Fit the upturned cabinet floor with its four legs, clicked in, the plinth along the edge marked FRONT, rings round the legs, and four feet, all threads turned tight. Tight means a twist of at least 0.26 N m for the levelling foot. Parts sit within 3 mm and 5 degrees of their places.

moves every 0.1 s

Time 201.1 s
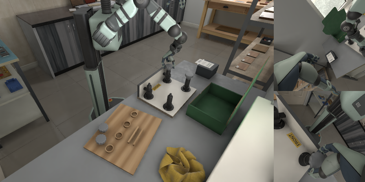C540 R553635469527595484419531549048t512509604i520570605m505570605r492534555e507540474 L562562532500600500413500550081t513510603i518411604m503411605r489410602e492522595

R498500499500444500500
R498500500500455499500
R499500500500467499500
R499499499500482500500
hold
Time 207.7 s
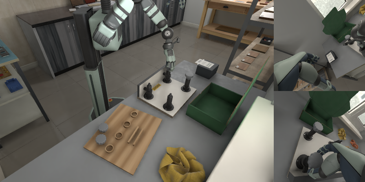C540 R553634468493598518534519408051t513507605i519572606m505571606r492534555e499532478 L562562532500600500413500550081t513510603i518411604m503411605r489410602e492522595

R500498502496441496500
R499498502497441496500
R499498501498441497500
R500499501500442498500
R500499501500442499500
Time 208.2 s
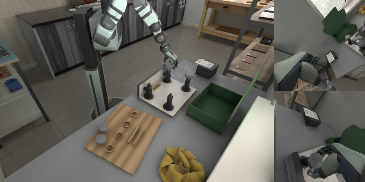C540 R553634469487599502598513487051t513507605i519572606m505571606r492534555e491528462 L561562532500600500413500550081t513510603i518411604m503411605r489410602e492522595

R500499501500441500500
R499499502500441500500
R498499502500440499500
R498499502500440499500
R498500502500441499500
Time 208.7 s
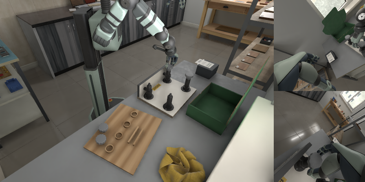C540 R554633469493599490556513582051t513507605i519572606m505571606r492534555e493535448 L562562532500600500413500550081t513510603i518411604m503411605r489410602e492522595

R497500501500441499500
R497500501500441500500
R497499501500441500500
R497499501500444500500
R497500501500454500500
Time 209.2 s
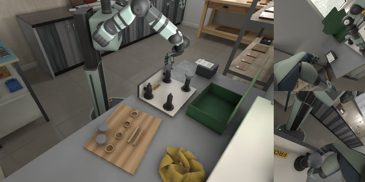C540 R553633469506599489454512588051t513507605i519572606m505571606r492534555e506544456 L562562532500600501413500550081t513510603i518411604m503411605r489410602e492522595

R497500501500468500500
R497499500500482500500
R498499500
hold
hold
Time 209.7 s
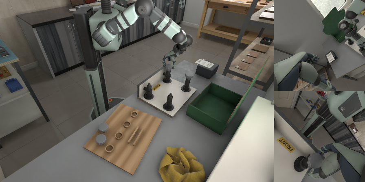C540 R553633469509599492429512569051t513507605i519572606m505571606r492534555e509546460 L561562532500600500413500550081t513510603i518411604m503411605r489410602e492522595

R499500501500502500500t500502500i501499500m500498500
R498501501500503500500t500505500i501496500m500495500
R498500501500503500500i500496500
R498499501499503500500t500499500i500495500m500495500
R498499501499503500500t500499500i500495500m501499500
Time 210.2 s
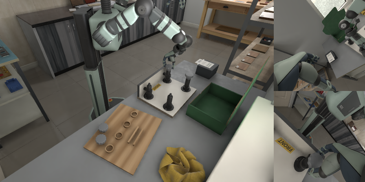C540 R553634469508599491432512572046t512509605i520568606m505567606r492534555e509546460 L562562532500600500413500550081t513510603i518411604m503411605r489410602e492522595

R499499500500503499500i500495500
R499499500500503499500t501506500i500498500m500497499
R499500500500505500500t502520497i499492498m499490497r500500498
R500500500500515500500t503531493i498485497m499484495
R500499501500527500500t503534491i498483496m500483495r500500497
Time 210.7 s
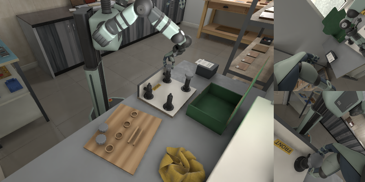C540 R553634469507599490442513580042t512511604i520565605m505566605r492534554e508545458 L562562532500600500413500550081t513510603i518411604m503411605r489410602e492522595

R500499501500540500500t503534490i498481495m500481494
R500499501500551500500r500500498e478488476
R500499500500556500500t503531492i498483496m500483495r500500498
R501499500500556500500t503524495i498487498m500486497r500500498
R501499500500556500500t504526494i498486497r500500498
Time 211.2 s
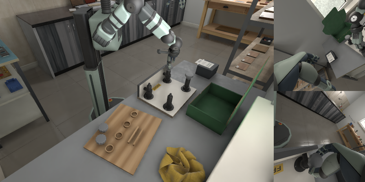C540 R553634469496599488528512595042t511511604i521565605m506566605r492534551e496538448 L562562532500600500413500550081t513510603i518411604m503411605r489410602e492522595

R500499499499557500500t504529493i497484497m499483496r500500498
R500499499499558500500t504524495i498486498m499486496r500501498
R500499499500557500500t504527494i498484497m499484495r500501498
R499500499500556500500t504531492i498482496m500482494
R499500499500557501500t504534490i497481495m500481494r500501499
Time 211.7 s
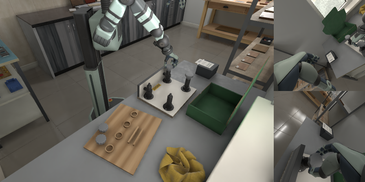C540 R554634469488599497597512523042t512511604i521565605m505566605r492535548e490530454 L562562532500600501413500550081t513510603i518411604m503411605r489410602e492522595

R498500499500556501500
R497500499499556501500r500501499
R497500499499556501500
R497501499500557501500
R497501499500557501500
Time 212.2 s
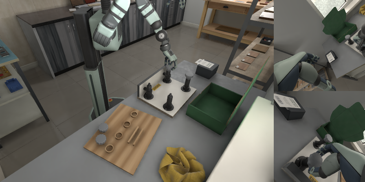C540 R554634468492599509568512428041t513511605i520565605m506565605r492536547e496529477 L562562533500600500413500550081t513510603i518411604m503411605r489410602e492522595

R497502500500556501500t502531492i498483496m499483495
R497503500500551501500t502528493i498485497m499485496
R497504501500543501500t502530493i498484497
R497505501500534500500t502533491i498482496m500483495
R497505501501529500500t504535490m500482494
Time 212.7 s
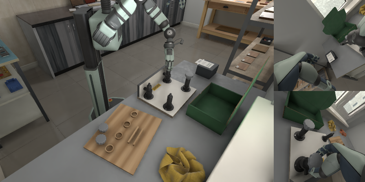C540 R553634468502599511490512401042t510510604i521564605m505565605r492536547e504537484 L562562532500600500413500550081t513510603i518411604m503411605r489410602e492522595

R497505501501527501500i497482496
R496505501501526501500
R496505501501526501500
R496505501502525501500t511535490
R496504502502519501500
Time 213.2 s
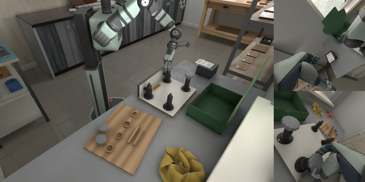C540 R553634468508599510446512417041t506510604i522563605m506565605r492536547e509542483 L562562532500600500413500550081t513510603i518411604m503411605r489410602e492522595

R496504502501513501500t514536490
R497505502501509501500
R498499500500498500500t517536490
hold
Rt518537489
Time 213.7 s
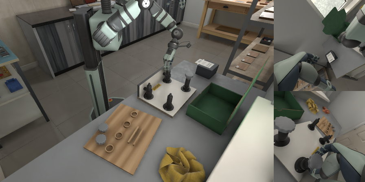C540 R553634468508599508440512421041t506510604i522563605m507565605r492536547e510543483 L562562532500600500413500550081t513510603i518411604m503411605r489410602e492522595

hold
R499500500
Rt512527495i497488498m498487497
R499500500501499500500t502508499i499496499m500496499
R499500500501498500500t498500500i501500500m501500500
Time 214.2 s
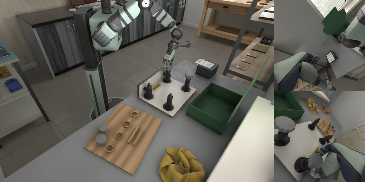C540 R553634468508599509441512420042t509509604i522563606m506565605r492536547e510543483 L562562532500600500413500550081t513510603i518411604m503411605r489410602e492522595

R499499500501498500500t498500500m501501500
R499499500500497500500t499500500i500501500m500501500
R500499500500496500500t499500500m500501500
R499499501500495500500t499498500i499503500m500503500
R499498500500493499500t501495500i499507500m500507500r500499503
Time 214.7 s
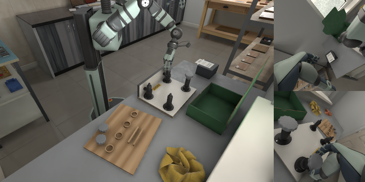C540 R553634468507599510446512417047t507507604i522566605m507568605r492536547e509542484 L562562532500600500413500550081t513510603i518411604m503411605r489410602e492522595

R499496500500492499500t503495500i499509500m499510500r500499504
R499490500500495500500t504495500i499510500m499510500r500500505
R498485498500496500500t503497500i499506500m499505500r500499505
R494483488499492500500t502499500m499501500r500499504
R488485476498488500500r500499503
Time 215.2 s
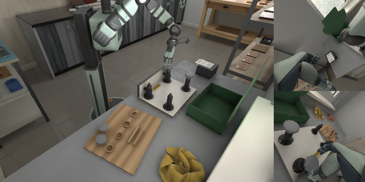C540 R552629466506599510457512410064t511501604i520577606m505578605r492534554e505537484 L562562533500600500413500550081t513510603i518411604m503411605r489410602e492522595

R483489462498487499500t501500500m500499500
R479492452499488499500t501500500
R476495446499489500500
R474498443498489500500
R472499444498487499500
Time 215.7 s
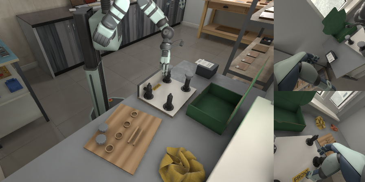C540 R543625444505599509476510403063t512501604i520577606m505578605r492534555e494529470 L562562532500600500413500550081t513510603i518411604m503411605r489410602e492522595

R469499445498485499500
R466498448498485500500
R463498449498485500500
R460499452498485500500
R457500454498485500500e462496476
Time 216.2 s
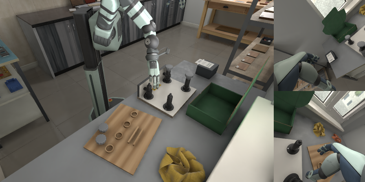C540 R523625412503600507506507400063t512501604i520577606m505578605r492534555e476524452 L562562532500600500413500550081t513510603i518411604m503411605r489410602e492522595

R455499457498485500500e469494491
R453498460498486500500e481492504
R450498462497486500500e491494507
R449498464498487500500e494499501
R447499466498487500500e492503491
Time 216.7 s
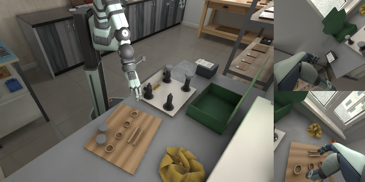C540 R497625391502600505532504405063t513501604i520577606m505578605r492534555e465521450 L562562532500600500413500550081t513510603i518411604m503411605r489410602e492522595

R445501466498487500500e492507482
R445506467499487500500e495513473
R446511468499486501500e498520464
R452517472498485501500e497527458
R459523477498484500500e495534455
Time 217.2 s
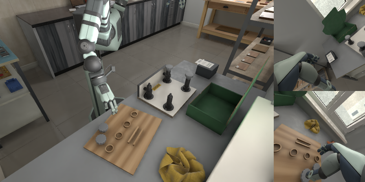C540 R470630373500600502555502417063t513501604i520577606m505578605r492534555e462530435 L561562532500600500413500550081t513510603i518411604m503411605r489410602e493522595

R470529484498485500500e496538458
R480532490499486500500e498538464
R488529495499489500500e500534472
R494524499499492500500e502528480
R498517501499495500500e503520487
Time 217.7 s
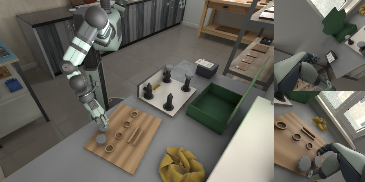C540 R460646367499600501573501432063t513501604i520577606m505578605r492534555e461548417 L562562532500600501413500550081t513510603i518411604m503411605r489410602e493522595

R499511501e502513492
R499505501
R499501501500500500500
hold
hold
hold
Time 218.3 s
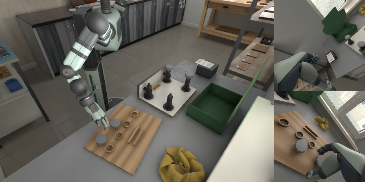C540 R460649367499600500574501433063t513501604i520577606m505578605r492534555e462551415 L562562532500600500413500550081t513510603i518411604m503411605r489410602e493522595

hold
R500499502
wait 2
R500498502
R505493504e510498503
R511488507e518497506
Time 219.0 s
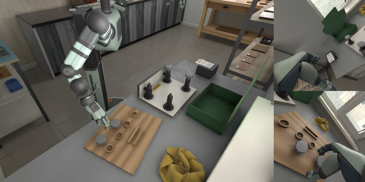C540 R461648368499600500574501433063t513501604i520577606m505578605r492534555e464551416 L561562532500600501413500550081t513510603i518411604m503411605r489410602e493522595

R520489511e522494510
R526495514
R525501513
R518504510
R509506506
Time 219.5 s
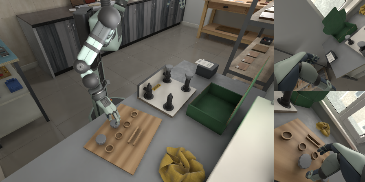C540 R472646374499600500574501433063t513501604i520577606m505578605r492534555e473548421 L562562532500600500413500550081t513510603i518411604m503411605r489410602e492522595

R503507502
hold
R499501501
hold
hold
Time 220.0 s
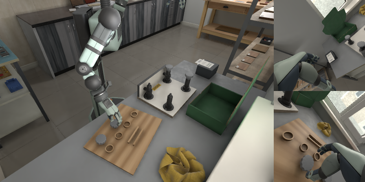C540 R474648374499600500574501433063t513501604i520577606m505578605r492534555e474549421 L562562532500600501413500550081t513510603i518411604m503411605r489410602e492522595

R499505503t500502500i500499500m500498500
R499512504t500506500i500496500m500495500
R499517503
R500518503t500505500i500496500m500495500
R500515502t500505500i500496500m500495500
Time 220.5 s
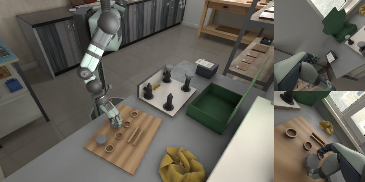C540 R474655375499600500574501433053t513507604i520573606m505573605r492534555e473552418 L562562532500600501413500550081t513510603i518411604m503411605r489410602e492522595

R499510502t500505500i500496500m500495500
R499504501t500505500i500496500m500495500
Rt500504500i500495500m500495500
R499498501t500499500i500495500m500500499
Ri500495500m500501500
